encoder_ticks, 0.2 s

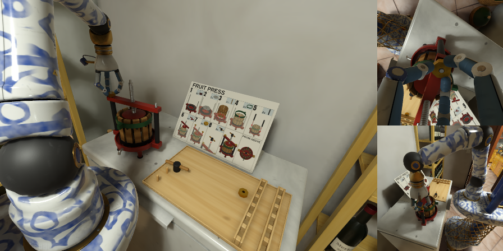R joints -56 25 -16 87 7 69 38, 408 337 251, 0 0 -100, 100 0 0, 27, tips 0 -20 146, 24 1 145, -10 17 144. Torso joints 586. Base. Camera 9 -330 514, 72 48 -50, 58 -81 5
1410,2333,1860,3042,2132,2830,2485,27,0,-20,146,24,1,145,-10,17,144,586,0,0,2048

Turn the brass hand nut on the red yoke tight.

1372,2343,1805,3038,2160,2833,2782,4,1,-11,142,4,12,141,-11,-3,140,586,0,0,2048
